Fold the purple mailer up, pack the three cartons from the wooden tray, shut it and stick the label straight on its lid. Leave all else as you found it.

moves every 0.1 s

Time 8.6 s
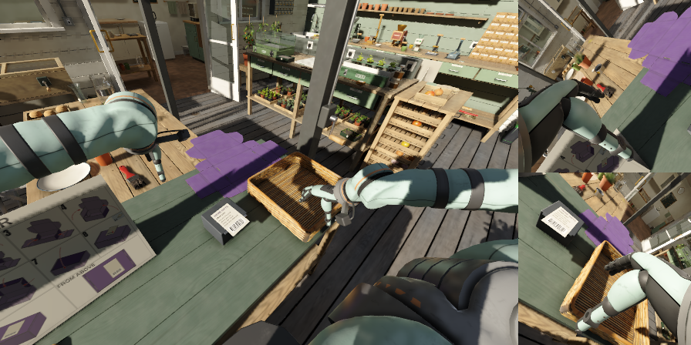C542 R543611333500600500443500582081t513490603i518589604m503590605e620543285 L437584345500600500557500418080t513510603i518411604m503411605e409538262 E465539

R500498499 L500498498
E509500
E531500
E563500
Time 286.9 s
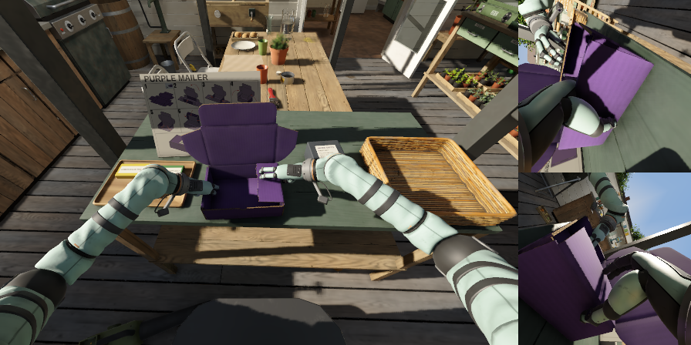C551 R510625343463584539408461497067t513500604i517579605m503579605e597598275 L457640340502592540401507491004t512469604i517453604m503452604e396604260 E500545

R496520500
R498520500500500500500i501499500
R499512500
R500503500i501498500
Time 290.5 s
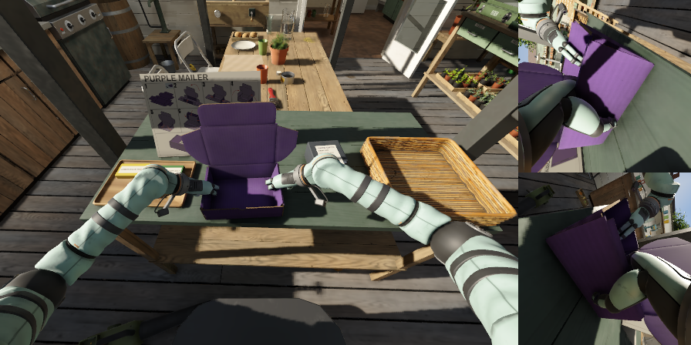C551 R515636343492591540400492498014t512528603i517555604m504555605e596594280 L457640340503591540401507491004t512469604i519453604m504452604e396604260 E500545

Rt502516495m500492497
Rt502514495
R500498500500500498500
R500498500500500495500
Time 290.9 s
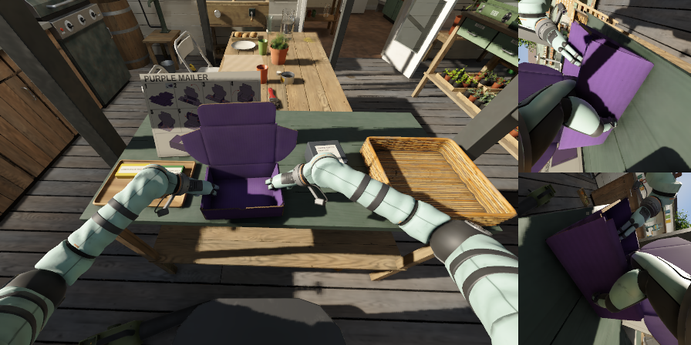C551 R515636343494591540400494498014t512528603i518555605m503555605e596594281 L457640340503591541401507491004t513469604i519453604m504452604e396604260 E500545

R499499499501500493500
R499499499501500494500
R500498499500500496500
hold
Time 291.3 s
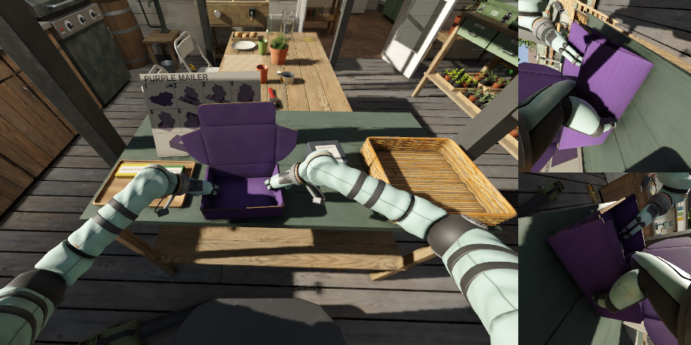C551 R515636343501591541400502498014t512528603i517555605m503555604e595592283 L457640340503591541401507491004t513469604i519453604m504452604e396604260 E500545

hold
R498499498500500504500t502511497i500492498m500494498
R495499498500500507500t501504499i500497499m500498499
R495498498500500508500t500501500i500501500m500501500
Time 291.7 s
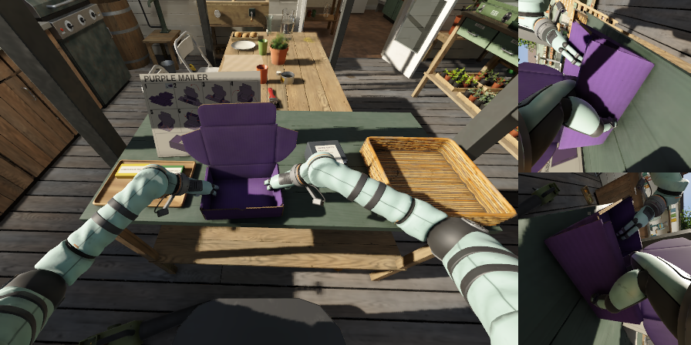C551 R514636342495591540400496498017t512524604i518554604m503553604e595593282 L457640340503591541401507491004t513469604i519453604m504452604e396604260 E500545

R496496499500500508500t500501499i500503500m500503500
R496495499500499508500t500502499i500503500m500503500
R497494499500500509500t500503499i500503500m500503500 Lt504477490
R497493499500500510500t501499499i500506500m500506500
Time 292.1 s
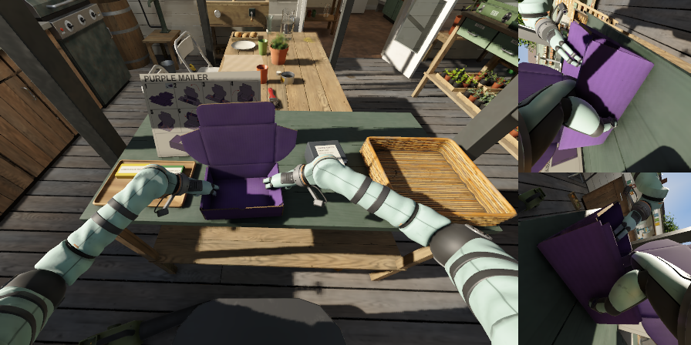C551 R513634342484590540401483498027t511519604i518559605m503558604e596595279 L457640340503591541401507491004t513469604i519453604m504452604e396604260 E500545

R497492499500500511500t501493499i500512500m500512500
R498491499500500513500t501493499i500512500m501512500
R500491499500500515500t501494500i500510500m500508501
R501492499500500512500t501497500i500506500m500501500
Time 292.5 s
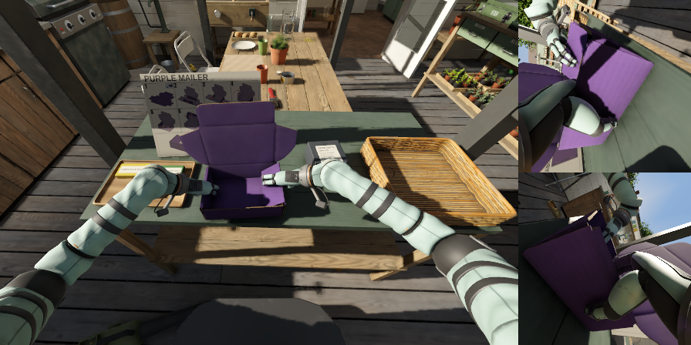C551 R512631342467586540407464498050t512508604i518573605m503570605e598598275 L457640340503591541401507491004t513469604i519453604m504452604e396604260 E500545

R501494499500500508500m500498500
Rt501507500i500497500m500499500
Rt501517499i500490500m500498500
Rt501526496i500484499m500494499
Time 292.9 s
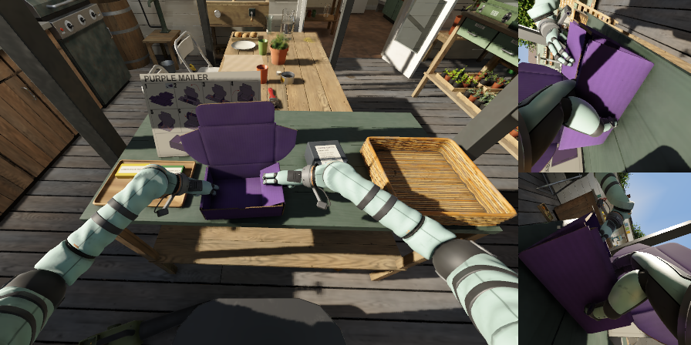C551 R512630342462584540408460498044t513512604i518570605m503568605e598600273 L457640340503591541401507491004t513469604i519453604m504452604e396604260 E500545

Rt502529494i500482498m500492499
Rt502519496i500490499m500496499
Rt503513498i500497500m500498500
Rt503506500i500502501m500501501
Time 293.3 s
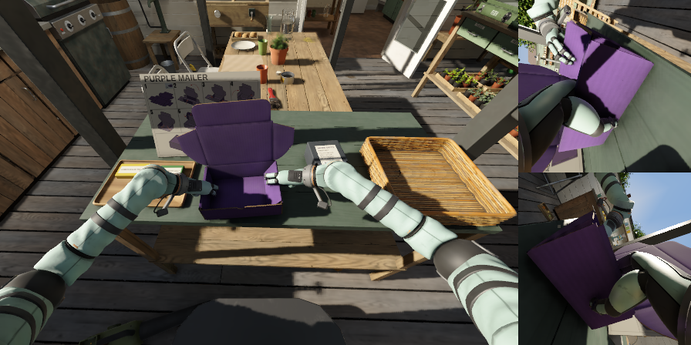C551 R512630342463584540408460498029t511519603i518560605m503563604e598600273 L457640340503591541401507491004t513470604i519454604m504453603e396604260 E500545

Ri500502501
R496501499500500498500t504513498i500498500m500499500
R497503499500500495500t504515497i500496499
R497505499500499490500t504520496i500492498m500495499
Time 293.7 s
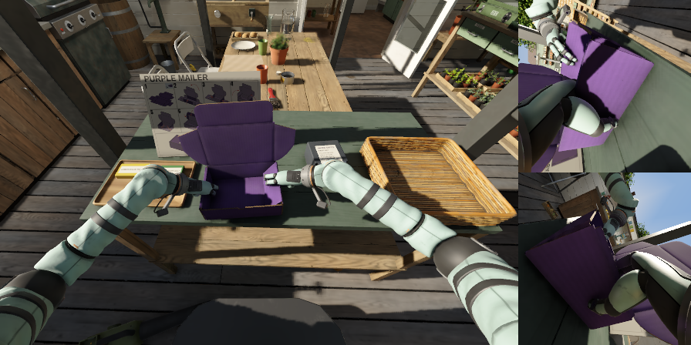C551 R512631342468586540406465498031t512518604i518560605m503562604e598599274 L457640340502591541401507491004t513470604i519454604m504453603e396604260 E500545

R497506499500499486500
R497506499500500486500i500495499
R498505499501500488500i500498500 Lt504476489i498509497
R498504499501500490500
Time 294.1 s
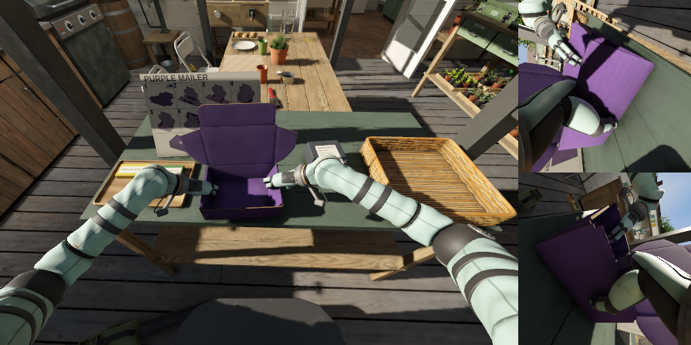C551 R513634343485590541401484498022t513522604i518556604m503559604e597595279 L457640340502591541401506491004t513470604i518454604m504453603e396604260 E500545

R499504499500500491500t502515496
R499504499499500492500t502513496
R500505499500500492500i500498500
R500505499500500493500t503510497i500497499
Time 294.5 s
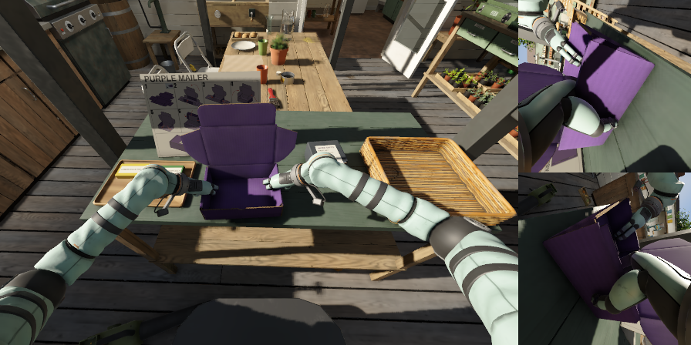C551 R514635343495591541400496498019t512526603i518557604m503558604e596593282 L457640340502591541401506491004t513470604i517454604m504453603e396604260 E500545

R500504500500500494500t503512497i500493499m500496500
R501504500500500494500
R502503499
R503504499499500504500t503511497i499493498m500497499
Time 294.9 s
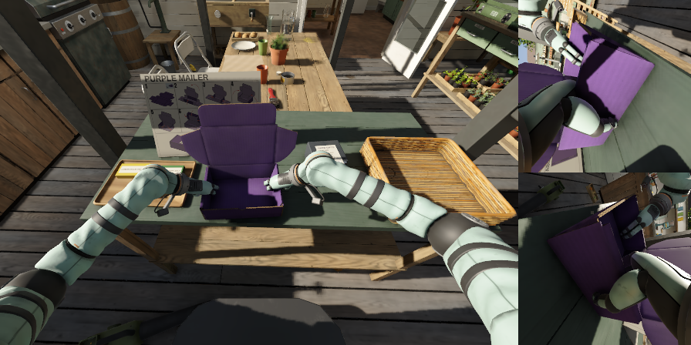C551 R515636343500591541400501498015t512528603i518555604m503556604e595592284 L457640340502591541401506491004t513470604i517454604m504453603e396604260 E500545

R503504499499500510500i499492498
R503503499500500508500m500497499
Rt504511497
hold
